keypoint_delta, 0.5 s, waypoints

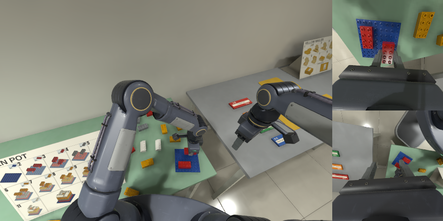R 280 465 268, 0 100 0, -82 0 -57, 66. L 128 701 350, 0 100 0, 2 0 100, 30. Base. Camera 759, 0 74 67, 100 0 0

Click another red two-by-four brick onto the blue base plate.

R500500500 L500510501499500469500500530 B500500500
